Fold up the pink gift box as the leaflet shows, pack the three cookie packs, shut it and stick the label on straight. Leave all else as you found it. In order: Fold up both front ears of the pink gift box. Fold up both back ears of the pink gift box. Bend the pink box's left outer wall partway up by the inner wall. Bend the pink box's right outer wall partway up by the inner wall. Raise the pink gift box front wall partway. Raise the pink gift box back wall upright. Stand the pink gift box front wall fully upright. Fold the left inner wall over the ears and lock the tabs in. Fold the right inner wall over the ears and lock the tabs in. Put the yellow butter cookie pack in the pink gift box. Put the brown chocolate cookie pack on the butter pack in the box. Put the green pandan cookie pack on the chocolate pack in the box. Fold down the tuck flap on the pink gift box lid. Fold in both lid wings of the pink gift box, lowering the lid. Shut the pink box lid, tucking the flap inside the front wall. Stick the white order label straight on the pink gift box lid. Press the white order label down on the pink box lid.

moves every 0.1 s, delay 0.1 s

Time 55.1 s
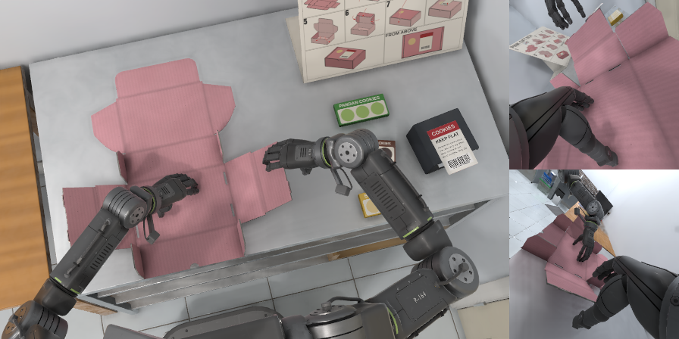C573 R520818349481598505402481509072t513496604i517578605m503582605r489583602l477581589e589779285 L458847338502600503421504439081t513511602i518411604m504411605r490410602l476412586e397798263

R479496443506490493500t500512500i500488500m500488500r500488500l500490501
R478496444506490494500t500513500i500488500m500488500r500488500l500487500
R471498455506490494500t500512500i500495500m500488500r500488500l500490500
R463500470506490494500t500503500i500496500m500495500r500495500l500496500
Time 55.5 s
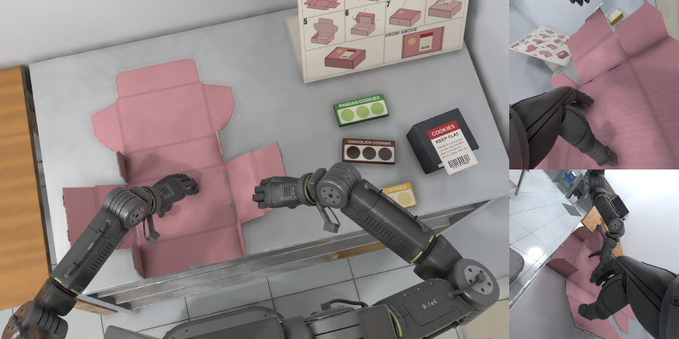C573 R512816327489599512401490495037t513514605i517561605m504565605r489566602l476565592e596774279 L458847338502600503421503439081t513511602i518411604m503410605r490410602l476412586e397798263

R456501483506490494500t500503500m500496500r500496500l500498500
R453501489506491494500m500499500r500498500
R465505493504493496500t500511498i500494499m500497499
R480511498502496498500t500502500i500499500m500499500
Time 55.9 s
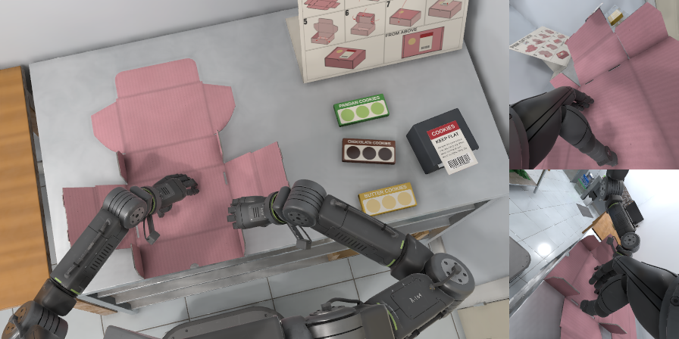C573 R498816320495598519401498483028t513518605i517559605m504560605r489560602l476562592e588782283 L458847338502600503421503439081t513510603i518411604m503410605r490410602l476412586e397798263

R494516502i500501500
R499518503
R500518503
R500517504500500500500
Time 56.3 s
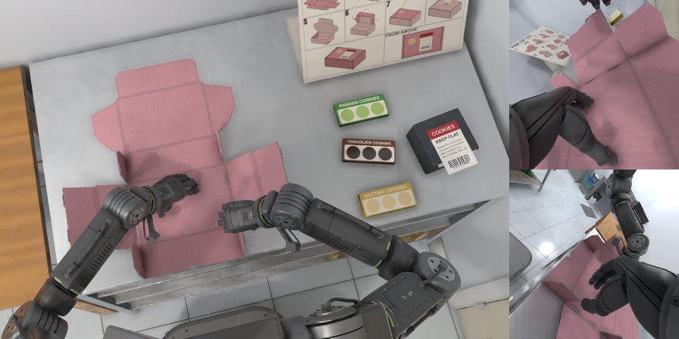C573 R495821319496598520402500481026t513520605i517559605m504559605r489559602l476562592e584786284 L458847338502600503421503439081t513510603i518411604m503410605r490410602l476412586e397798263

R500516504
R500515504
R500511503
hold
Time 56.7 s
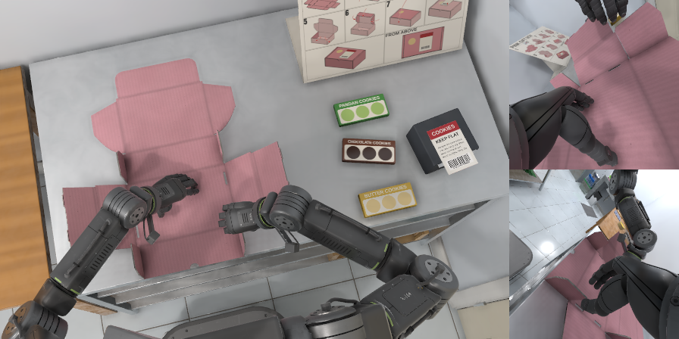C573 R495826320496598520402500481026t513520605i517559605m504559605r489559602l476562592e583788283 L458847338502600503421503439081t513510603i518411604m503410605r490410602l476412586e397798263

hold
hold
hold
Lm498500501
hold
R500500502
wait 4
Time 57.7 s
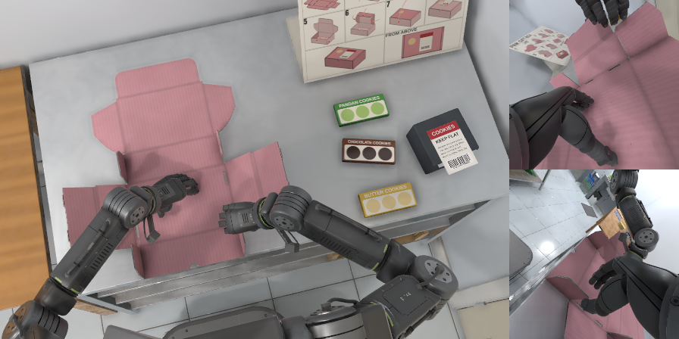C573 R495827320496598520402500481026t513520605i517559605m504559605r489559602l476562592e583788282 L458847338502600503421503439081t513510603i518411604m503410605r490410602l476412586e398798263

hold
hold
Lm498500502
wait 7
Lm498500503
hold
hold
hold
hold
hold
Lm498500501
hold
hold
hold
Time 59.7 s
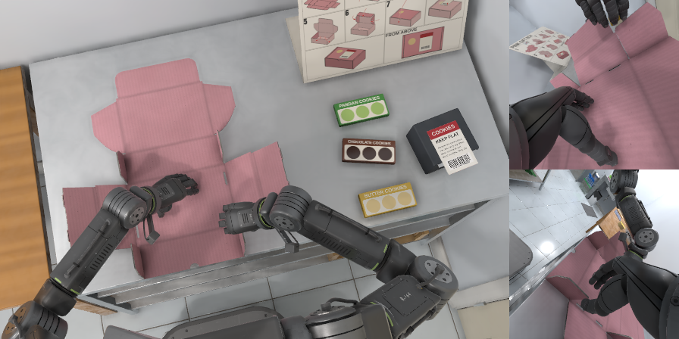C573 R495827320496598520402500481026t513520605i517559605m504559605r489559602l476562592e583788282 L458847338502600503421503439081t513510603i518411604m503410605r490410602l476412586e397798263

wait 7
R500508503t500504500i500496500m500496500r500495500l500495500
R500515503t500506499i500498500m500499500
R500521504t501518495i500492498m500495499
R500521504t500501500i500499500m500499500r500499500
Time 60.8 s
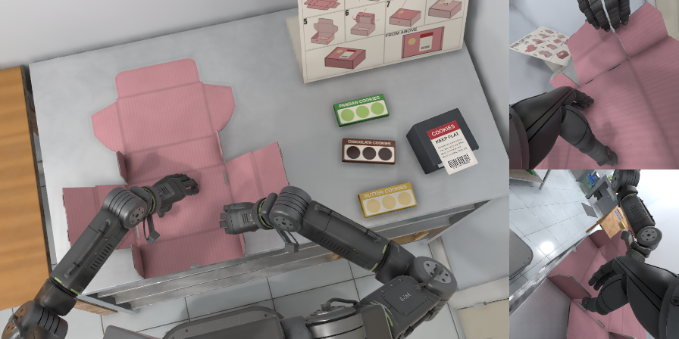C573 R495830321496598520402500481020t513525604i517556605m504557605r489555602l476557592e582788282 L458847338502600503421503439081t513510603i518411604m503410605r490410602l476412586e397798263

R500515503t501508498i500495499m500496499 Lm498501501
Rt499493502i500502501m500500501
Ri500501501
Rt499493502
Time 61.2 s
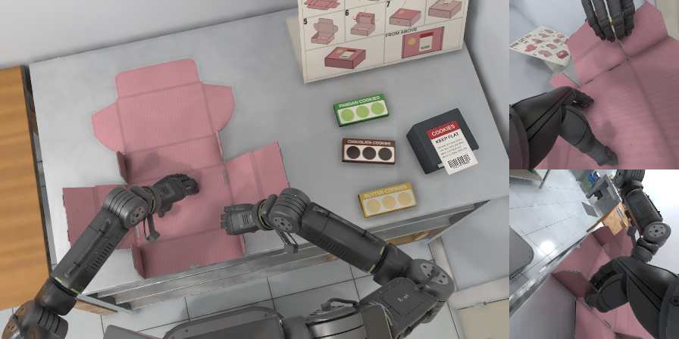C573 R495834321496598520402499481010t513531603i517553604m504554605r489555602l476557592e582790281 L458847338502600503421503439081t513511602i518411604m503410605r490410602l476412586e398798263

hold
hold
Rt500501500i500499500m500498500r500499500l501499500 Lm498501502
Rt500506500i500494500m500494500r500495500l501495500
Rl500495500 Lm498501503
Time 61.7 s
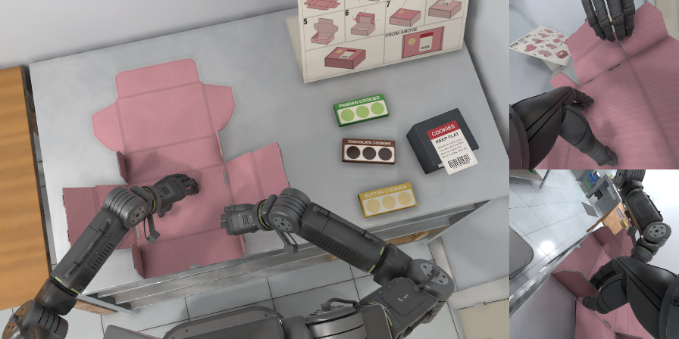C573 R495834321496598520402500481017t512525605i517554606m504554606r489554602l477556592e582790281 L458847338502600502421503439081t513511602i518411604m503410604r490410602l476412586e398798263

Rt500506500i500494500m500494500r500494500l500495500
Rt500506500i500494500m500494500r500494500l500495500
Rt500505500i500494500m500494500r500494500l500495500
Rt500506499i500494499m500494499r500494500l500495500
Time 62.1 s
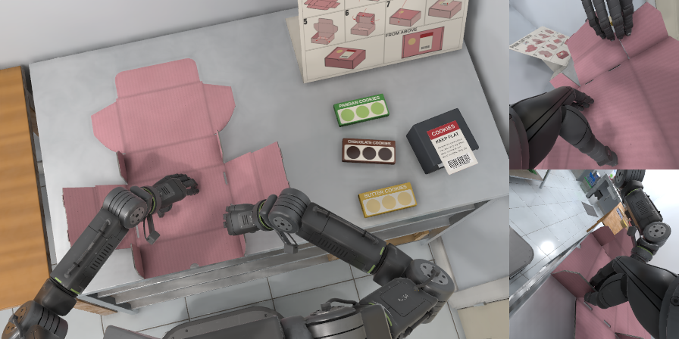C573 R495834321496598520402500481002t512532605i517547606m504546606r489547602l477549592e582790281 L458847338502600503421503439081t513511603i518411604m503410605r490410602l476412586e398798263

Rt501509497i500495498m500497498r500494500l500493500
Rt503522490i499489495m500495496
Rt505533481i499484491m501492494
Rt505532480i499482490m501490494
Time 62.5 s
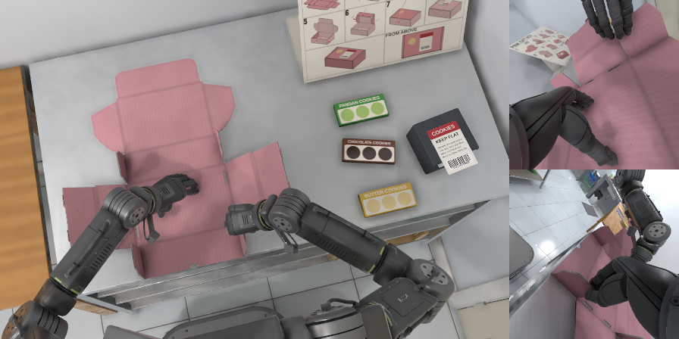C573 R495834321496598520402500481000t513535604i517545606m503546606r489540603l476542592e582790281 L458847338502600503421503439081t513511603i518411604m503410605r490410602l476412586e397798263

Rt505531481i499480490m501488494r500498500l500498500
Rt505530483m500487494
Ri499479490
Rt504530482
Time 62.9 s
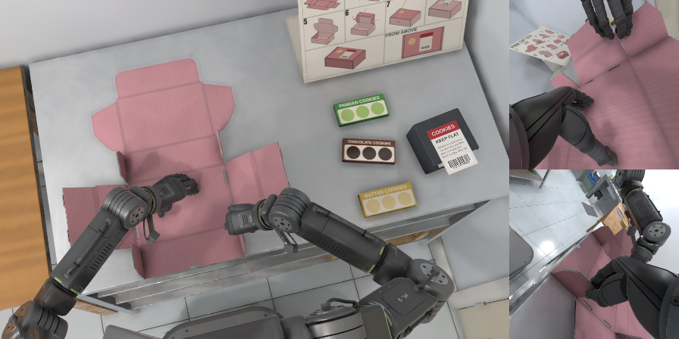C573 R495834321496598520402499481000t513536604i518545606m507546606r489539603l476540592e582790281 L458847338502600503421503439081t513511603i518411604m503410605r490410602l476412586e397798263

hold
R501502501
R500504502499500500500
R500505503498500500500
R499504505496500499500
R499504507495500499500
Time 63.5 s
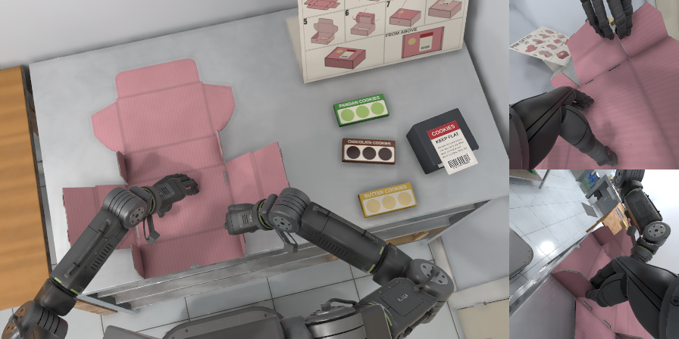C573 R495834321495598520402499481000t513535604i518545606m507545606r489538603l476540592e581790281 L458847338502600503421503439081t513510603i518411604m503410605r490410602l476412586e398798263

R498504509495500499500 Lm499501501
R497504512495500499500
R496505515493500498500
R495506519490500497500 Lt502496501
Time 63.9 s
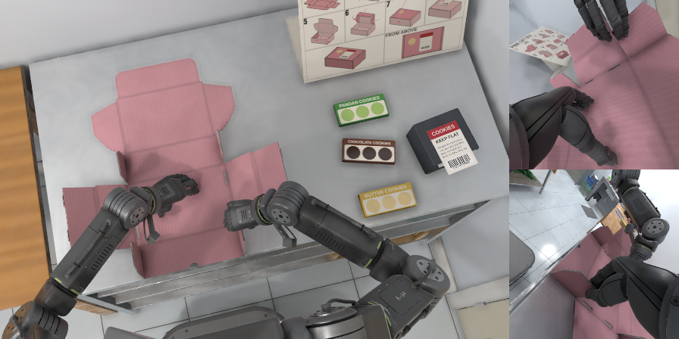C573 R494834323496599514402499481000t513535604i518545606m507545606r489538603l476540592e579790283 L458847338502600503421503439081t512510603i518411604m503410605r490410602l476412586e398798263

R494507521489500497500
R494509522489500497500t504531482i498481490m497487493
R494511522490500497500t504531481m497489494 L499514501m500502502
R496512521491500498500e483501518 Lt503496500
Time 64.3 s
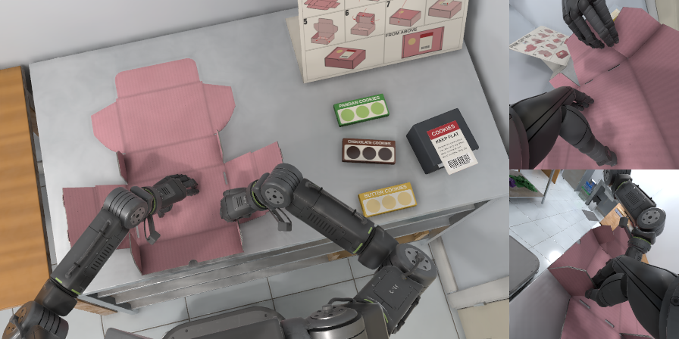C573 R492834327499600503402499481000t514536604i518545606m507545606r489538603l476540592e573791290 L458847338501600503421503439081t512510603i518411604m503410605r490410602l476412586e398798263

R496513520493500498500e487498517 L499515500
R496513518e490497515 Lt503497501
R496514517e491497513 Lm499502503
R495515516m503487493e492498510
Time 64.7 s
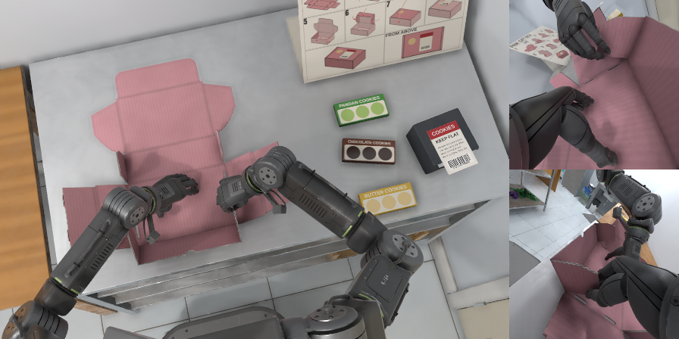C573 R490837333501600493402500481000t513536604i518545605m502546606r489538603l476540592e568791296 L457847338502600503421503439081t513510602i518411604m504410605r490410602l476412586e398798263

R494516514e491498509 Lt502496501m499502503
R495517513e491499507
R496517511e492501505
R497515509
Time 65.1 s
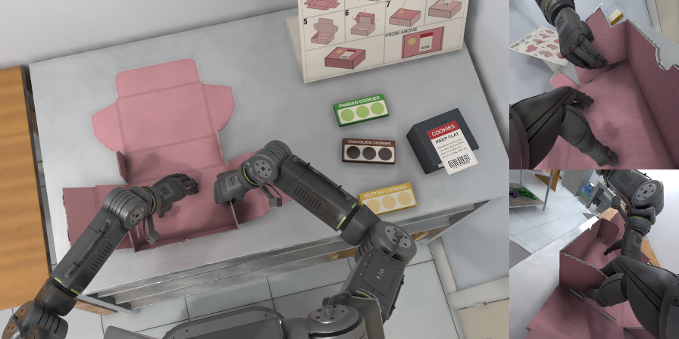C573 R489841337501600493402500481000t514536604i518545605m508546606r489538603l476540592e565790300 L458847338502600503421503439081t513511602i518411604m504410605r490410602l476412586e398798263

R498510506
L499514500m499502502
hold
hold
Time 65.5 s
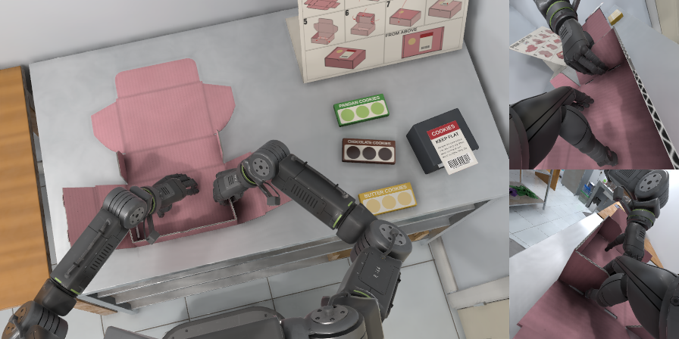C573 R488844338501600493402500481000t514536604i518545605m508547607r489538603l476540592e564791300 L458847338502600503421503439081t513510602i518411604m504410605r490410602l476412586e398798263

hold
R501498501t502524487i498485493m496489494
R502494499t501508497i499495498m498496498
R504491498t500499500i499500500m501500500r500501500 Lm498502502
R504490496t500499500i498502500m503501500r500502500l500502500
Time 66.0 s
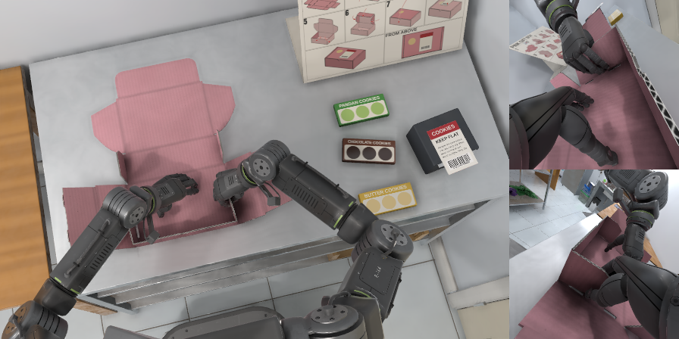C573 R488843338501600493402500481000t514535604i521545606m506547607r489538603l476540592e564791300 L457847338502600503421503439081t513510602i518411604m504410605r490410602l476412586e397798263

R505489496t500499500i499502500m502502500r500503500l500503500
R504486496t500499500i500502500m501503500r500503500l500503500 Lt501496501
R503476500501499501500t500494500i500506500m499505500r500509500l500509500
R501463503503498501500t499489500i500511500m499509499r499519501l500517500e512484509
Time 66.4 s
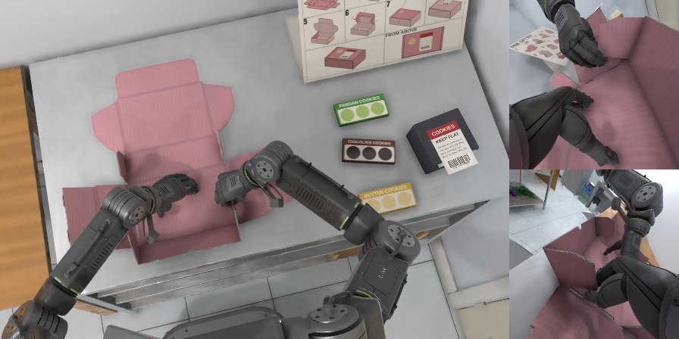C573 R490839336501600494402500481002t514533604i518547606m509548607r489540602l476542592e568789299 L457847338502600503421503439081t514510602i518411604m504410605r490410602l476412586e397798263

R499454506505498501500t499488500i500510500m497508499r500516501l500515500e513477515 Lt500496501m497502502
R498455509505498501500m497506499r501509499l500509500e511472519
R496469524i499503499r501503499l501505500e499477523
R492486540m498501499e484484526
